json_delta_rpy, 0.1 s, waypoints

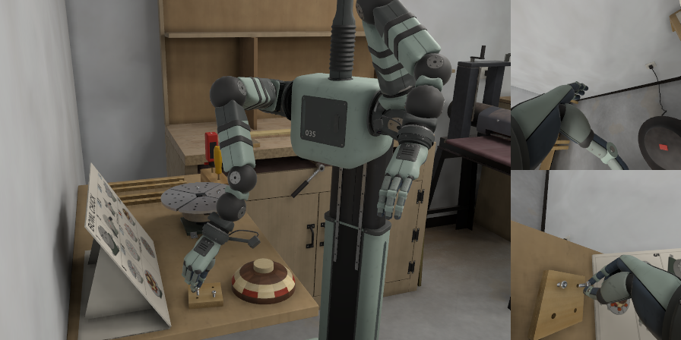R 560 -44 49, 4 -26 -96, 98 18 0, 0, tips 12 31 104, 13 49 106, 6 37 57, -8 35 51. L 416 353 318, -1 0 -100, -98 -18 1, 81, tips 13 31 88, 18 -110 90, 4 -111 90, -11 -111 88. Base. Camera 1191 690 654, -71 -63 -32, -66 75 1

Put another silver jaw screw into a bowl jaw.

{"right": {"position": {"x": -0.2, "y": -0.7, "z": 7.3}, "rotation": {"roll": 0.0, "pitch": 0.1, "yaw": 0.0}, "grip": 0.01, "thumb": {"thumb_x": 0.5, "thumb_y": 5.8, "thumb_z": -1.6}, "index": {"index_x": 0.8, "index_y": -6.5, "index_z": -2.4}, "middle": {"middle_x": 0.0, "middle_y": -0.1, "middle_z": -0.2}, "ring": {"ring_x": 0.0, "ring_y": 0.0, "ring_z": -0.1}}, "left": {"position": {"x": 0.0, "y": -0.8, "z": 0.2}, "rotation": {"roll": 0.0, "pitch": -0.1, "yaw": -0.5}, "thumb": {"thumb_x": 0.1, "thumb_y": 0.1, "thumb_z": 0.0}, "index": {"index_x": -0.1, "index_y": -0.5, "index_z": 0.1}, "middle": {"middle_x": 0.0, "middle_y": 0.7, "middle_z": 0.3}, "ring": {"ring_x": 0.0, "ring_y": -0.2, "ring_z": -0.1}}}
